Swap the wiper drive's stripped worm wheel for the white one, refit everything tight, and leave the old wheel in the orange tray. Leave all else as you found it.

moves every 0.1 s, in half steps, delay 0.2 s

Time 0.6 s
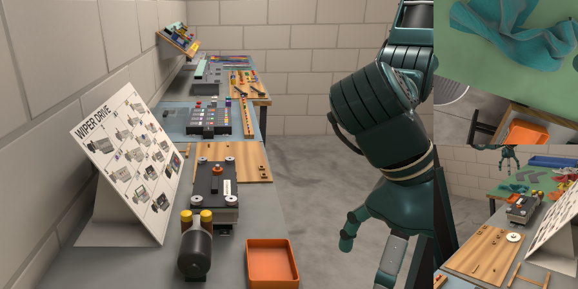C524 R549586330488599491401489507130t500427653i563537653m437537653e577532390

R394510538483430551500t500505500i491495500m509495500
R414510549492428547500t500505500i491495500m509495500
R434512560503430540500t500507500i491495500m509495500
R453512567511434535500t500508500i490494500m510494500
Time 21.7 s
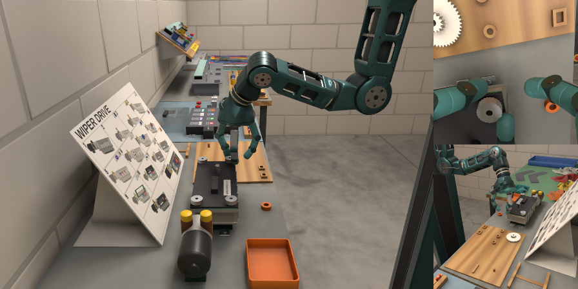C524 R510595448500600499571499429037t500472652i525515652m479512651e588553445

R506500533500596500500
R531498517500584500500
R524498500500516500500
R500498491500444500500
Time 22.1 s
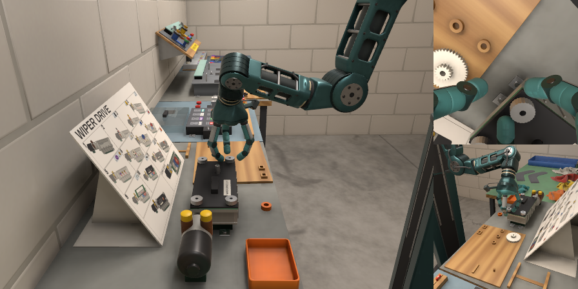C524 R509595452500600500500500400041t500472652i525515652m475514652e574551443

R495500485499408498500m502499500
R502502486499400498500m504498499
R509502496500400500500m505497499
R512500508501400502500m506496498
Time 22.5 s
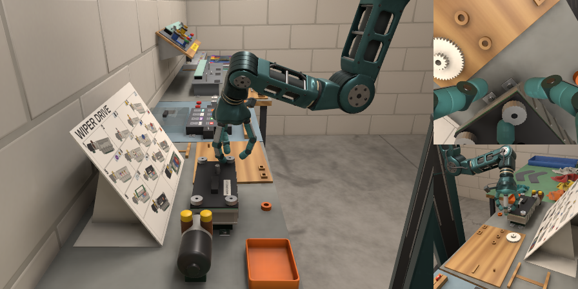C524 R508595451500600499542499409044t500472652i525515652m471517653e578552443

R508500518501400502500m507496498
R502500523501414502500m509495498
R510500502501480502500
R518498477501552502500m509495497
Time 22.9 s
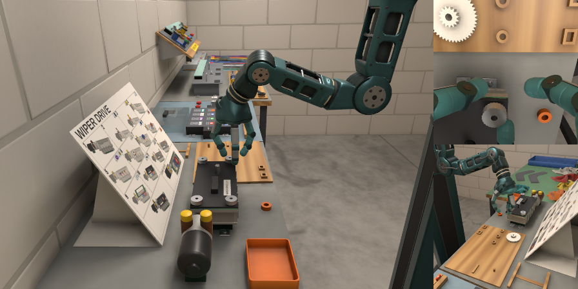C524 R510595452501600500594499465043t500472652i525515652m472516653e590553445

R495498465501588502500
R466500471501596502500m499501500
R459500501500596500500m496502501
R472500532500596500500m496502501
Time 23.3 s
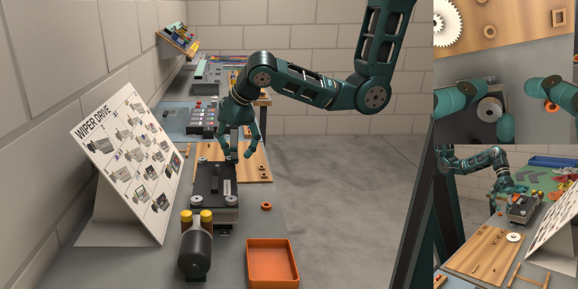C524 R509595447500600500564500423038t500472652i525515652m479512651e584553444

R506500533500596500500
R532498519500584500500
R522498501500516500500
R500498491500444500500
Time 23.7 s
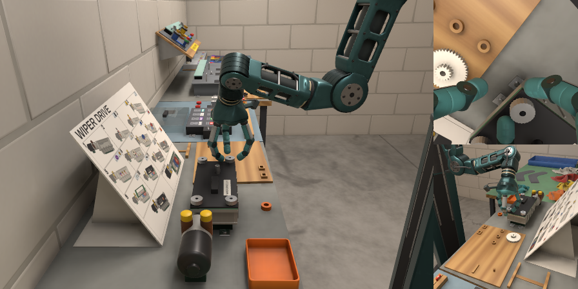C524 R508595452500600500507500400041t500472652i525515652m475514652e574551443

R495500485499408498500m502499500
R502502486499402498500m504498499
R509502496500400500500m505497499
R511500506500400500500m506496499
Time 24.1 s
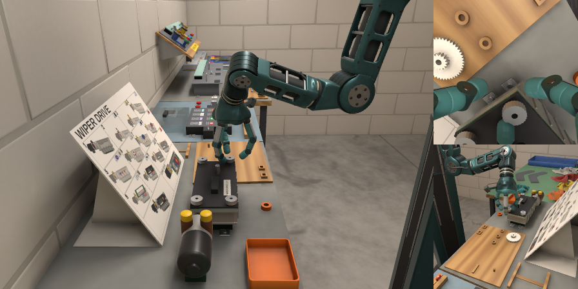C524 R508595451500600499542499409044t500472652i525515652m471517653e578552443

R508500518501400502500m507496498
R503500523501414502500m509495498
R512498503501480502500
R518498477501552502500m509495497
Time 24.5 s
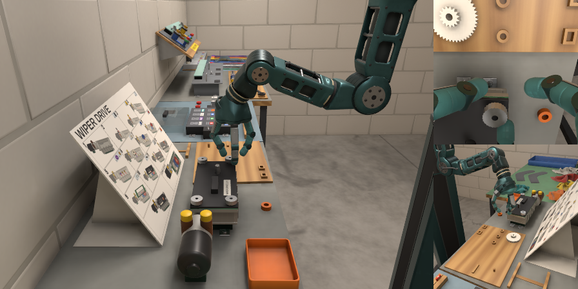C524 R510595452501600500594499465043t500472652i525515652m472516653e589553445

R495500465501588502500m504498499
R466500467501588502500m498501500
R467498480500556500500m496502501
R484500494500522500500m496502501
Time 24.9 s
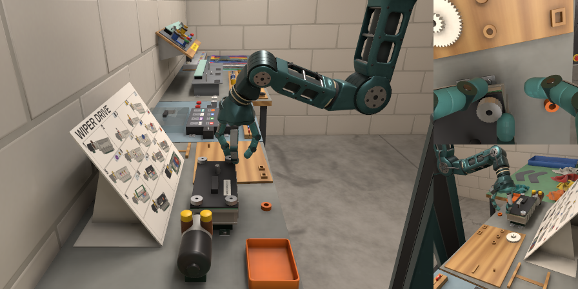C524 R510595448500600500571500429038t500472652i525515652m479512651e588553445

hold
hold
hold
hold
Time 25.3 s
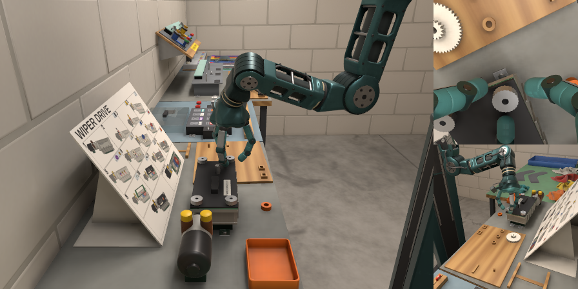C524 R507595446500600500557500418041t500472652i525515652m475514652e581552443

R489500520500538500500
R486500539500578500500
R506500534500594500500
R531500517499584498500
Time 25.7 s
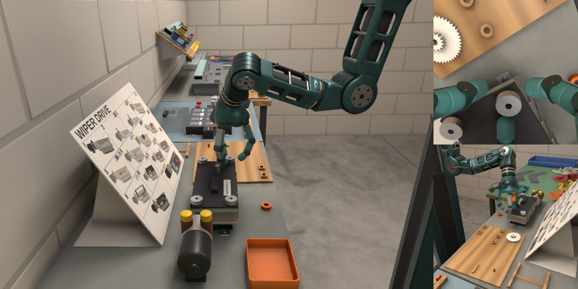C524 R506595449500600500541500409041t500472652i525515652m475514652e579552443

R522498499500518500500
R500498491502444499500
R496500486501408497500m503498499
R503500488500400500500
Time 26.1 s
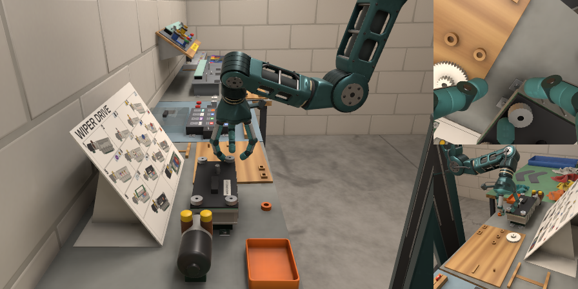C524 R509595452499600499509499400043t500472652i525515652m472516653e574551443

R509500496500400500500m505497498
R511500506500400500500m507496498
R506500519500400500500
R502500523499414503500m508495498
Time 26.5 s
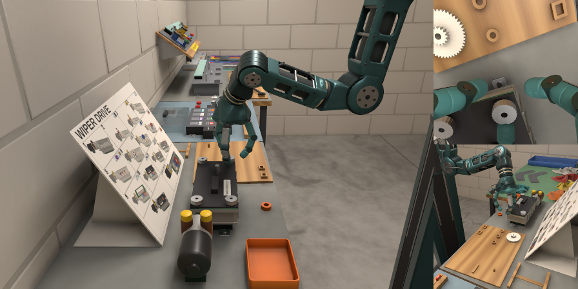C524 R509595450501600499571499430044t500472652i525515652m471517653e584553444

R510498502500480504500m509495498
R518498477501552502500
R495500465503586501500m506497498
R466500471503596501500m499501500
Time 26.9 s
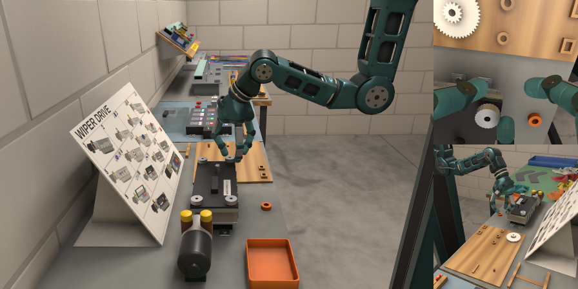C524 R512595451501600499590499457039t500472652i525515652m477513652e591553445

R459500501500596500500m496502501
R472500532500596500500m496502501
R506500534500596500500
R532498519500584500500
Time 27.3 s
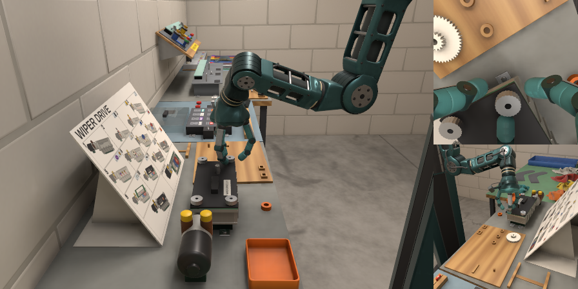C524 R506595449500600500541500409039t500472652i525515652m477513652e579552443

R522498501500516500500
R500498489500444500500
R495500485499408498500
R502502486499400498500m503498499
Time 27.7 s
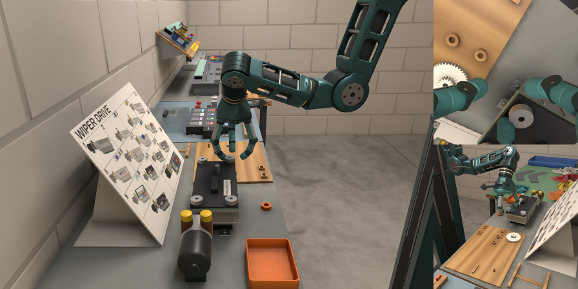C524 R509595452499600500509500400043t500472652i525515652m473516653e574551443

R511502495500400500500m505497499
R513500505501400502500
R508500518501400502500m507496498
R502498523501414502500m508495498
